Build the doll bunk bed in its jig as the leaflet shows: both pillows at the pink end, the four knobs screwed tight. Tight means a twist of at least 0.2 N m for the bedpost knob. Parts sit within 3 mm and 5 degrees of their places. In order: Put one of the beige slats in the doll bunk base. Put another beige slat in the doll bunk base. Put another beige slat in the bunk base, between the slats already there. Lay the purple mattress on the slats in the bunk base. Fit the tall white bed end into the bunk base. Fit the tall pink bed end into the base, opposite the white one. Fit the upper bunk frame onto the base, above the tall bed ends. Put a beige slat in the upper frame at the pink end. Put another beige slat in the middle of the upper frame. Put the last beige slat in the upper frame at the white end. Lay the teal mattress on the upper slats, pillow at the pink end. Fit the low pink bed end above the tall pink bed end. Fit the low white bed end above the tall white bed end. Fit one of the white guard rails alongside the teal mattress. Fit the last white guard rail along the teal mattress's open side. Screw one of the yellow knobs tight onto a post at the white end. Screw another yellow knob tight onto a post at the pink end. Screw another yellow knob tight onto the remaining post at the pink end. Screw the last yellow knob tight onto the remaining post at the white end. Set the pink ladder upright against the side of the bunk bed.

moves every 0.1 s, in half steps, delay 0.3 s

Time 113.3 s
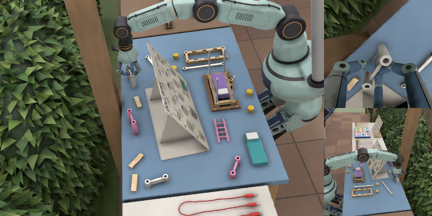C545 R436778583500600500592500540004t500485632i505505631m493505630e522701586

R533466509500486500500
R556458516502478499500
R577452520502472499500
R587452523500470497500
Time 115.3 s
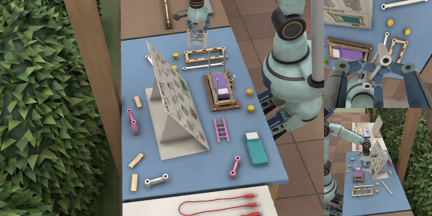C545 R517735587500600503520497598004t500485632i505505632m493505631e595639589

R571502477500474497500i489492490
R544518485500484497500
R515524493499492498500
R500518497
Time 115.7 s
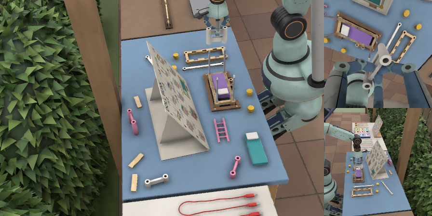C545 R538730581499600504496496600004t500485632i505505632m493505631e619638595

hold
hold
hold
R489500499
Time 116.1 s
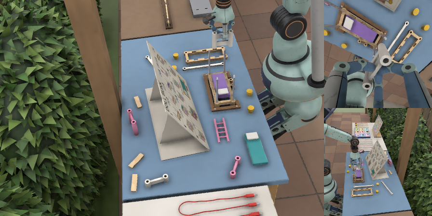C545 R540734580500600503492497600004t500485632i505505632m493505631e619638595

R476502496502500499500
R471502495
R475502497503498500500
R484504500
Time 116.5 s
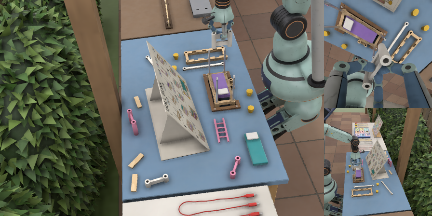C545 R538734580500600503492497600004t500485632i505505632m493505631e618638595

R496506501
R500510500
R502512499
R500514500
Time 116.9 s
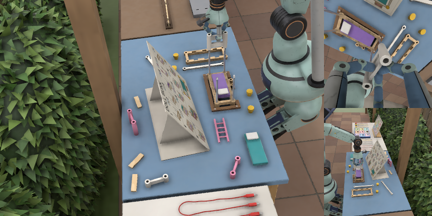C545 R534735579500600505491495600004t500485632i505505632m493505631e612637594

R500516500
R500514500
R500512500
hold
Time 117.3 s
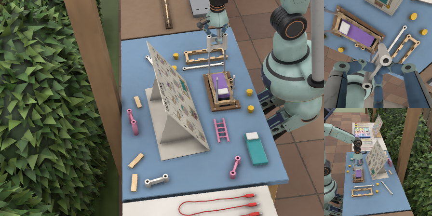C545 R534738579500600505492495600004t500485632i505505632m493505631e611637593

hold
hold
R500514500
R500532500
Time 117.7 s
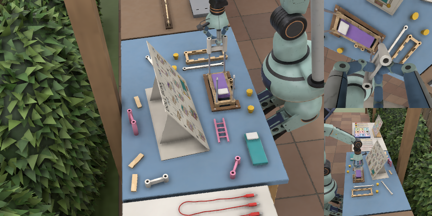C545 R534740579500600505492495600004t500485632i505505632m493505631e610637593

R499548498
R500558500
R500562500
R500562500
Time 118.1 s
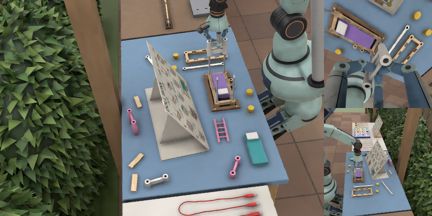C545 R534746579500600505492495600004t500485632i505505632m493505631e606638592

R500562500
R499562498
R499558498
R500548500
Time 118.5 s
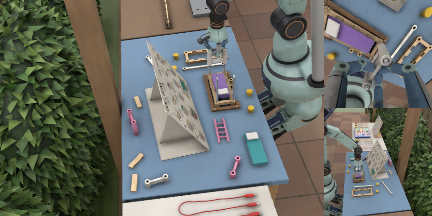C545 R534759579500600505492495600004t500485632i505505632m493505631e597638590

R500536500
R499524498
hold
R500504500
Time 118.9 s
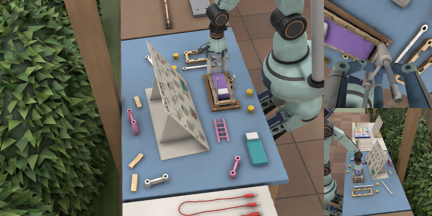C545 R534770579500600505492495600004t500486632i505505632m493505631e588640588

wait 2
Rt500505497i495495495m505496496
Rt500499500i499500500m501500500
Rt500498500i502501500m498501500
Rt500496500i504502500m496502500
Rt500491500i511505500m491505500
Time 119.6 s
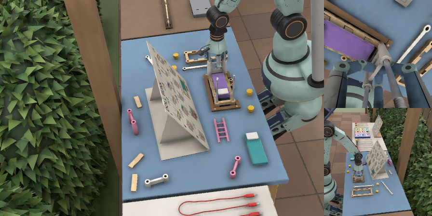C545 R534771579500600505492495600005t500485632i505506631m493506631e587640588

Rt500491501i511505501m491504501
Rt500497501i509503501
Rt500502500m496501501
Rt500503500
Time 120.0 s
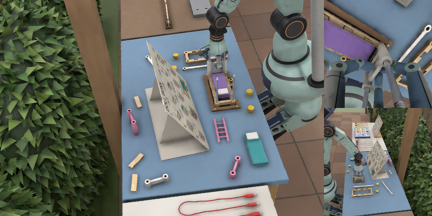C545 R534772579500600505492495600017t500479632i511509632m488509631e587640588

R500498500
hold
R500496500
R500488500
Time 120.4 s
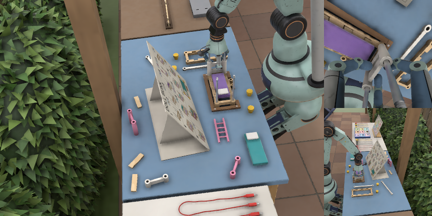C545 R534771579500600505492495600026t500479632i518511633m482511632e587640588

R500478500
R500462500
R500442500
R500426500
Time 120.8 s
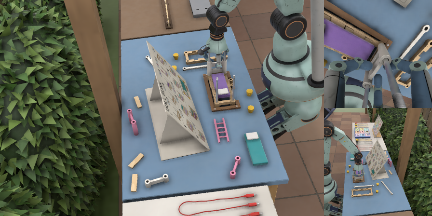C545 R534770579500600505492495600026t500479632i518511633m482511632e588640588

R501416502
R500416500
R500424500
R500440500
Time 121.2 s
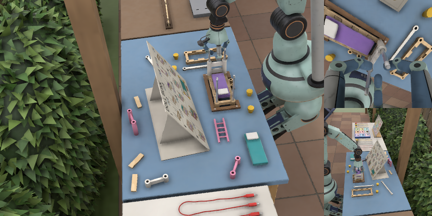C545 R534754579500600505492495600026t500479632i518511633m482511632e602638591

R500460500
R500476500
hold
hold
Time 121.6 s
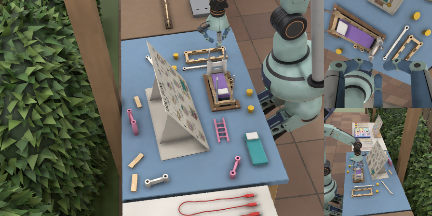C545 R534740579500600505491495600026t500479632i518511633m482511632e610637593

hold
R500498500
R500488500e500488500
R500476500e499474498
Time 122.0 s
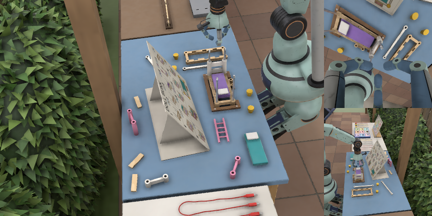C545 R534739579500600505491495600026t500479632i518511633m482511632e610637593

R498464501e499462498
R498454501e502458499
R499444498e506458501
R499452498e506460501
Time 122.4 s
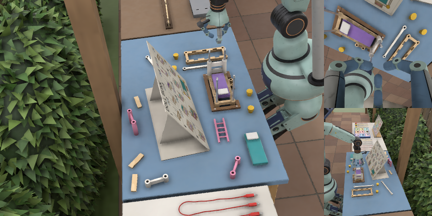C545 R534734579500600505491495600026t500479632i518511633m482511632e610633593

R500458500e503462500
R500460500e502462499
R498456501e502460499
R497460500e499460498
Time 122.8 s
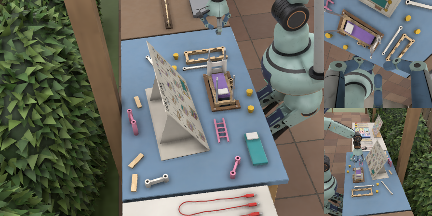C545 R534724579500600505491495600026t500479632i518511633m482511632e611624593

R497462500e500460500
R500460500e502460499
R500458500e503458500
R500462500e500456500
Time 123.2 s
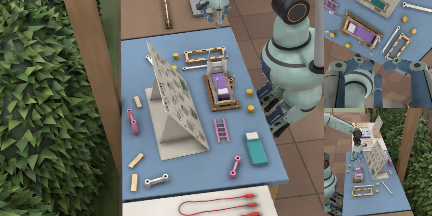C545 R534716579500600505492495600026t500479632i518511633m482511632e611618593

R498462501500500500500e499456498
R497460500e499454498
R500464500e497454500
R502472499e493454498
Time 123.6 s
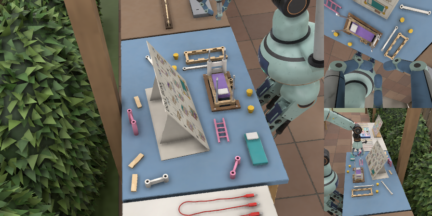C545 R534706579500600505492495600026t500479632i518511633m482511632e611607593

R503486500e493466498
hold
R504502502
hold
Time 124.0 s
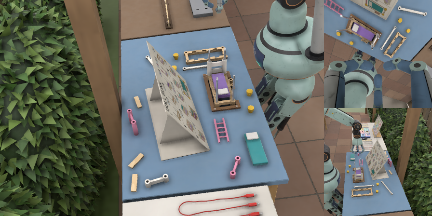C545 R533700579500600505492495600026t500479632i518511633m482511632e610598593

hold
hold
hold
B500504500
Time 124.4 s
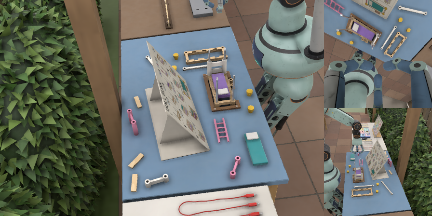C545 R535700579500600505492495600026t500479632i518511633m482511632e610598593

B501509500
B502514500
B503519500
B504524500
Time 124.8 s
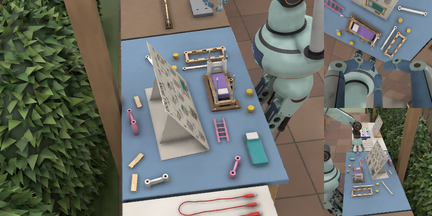C545 R534700578500600505492495600026t500479632i518511633m482511632e610598591

B505528500
R500500497 B505532500
B505534501
B506535501
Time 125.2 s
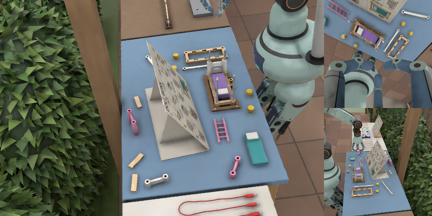C545 R533700568500600505492495600026t500479632i518511633m482511632e609598581

B506536500
B506536500
B506536500
B505534500
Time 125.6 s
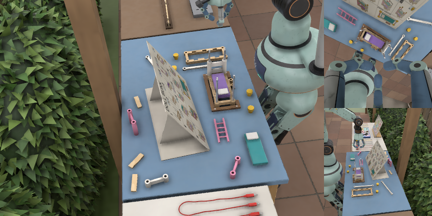C545 R532700554500600505491495600026t500479632i518511633m482511632e608598570

B504530500
B504527500
B504524500
B503519500
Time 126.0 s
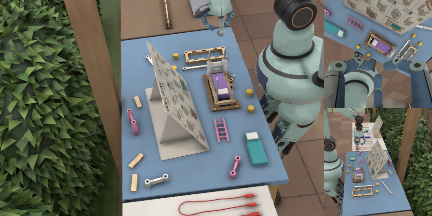C545 R531700537500600505491495600026t500479632i518511633m482511632e607597551

B503514500
B502509500
hold
hold
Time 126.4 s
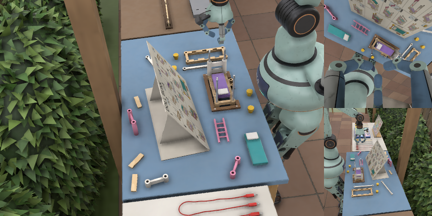C545 R530700528500600505491495600026t500479632i518511633m482511632e606598542

hold
hold
hold
R492490493
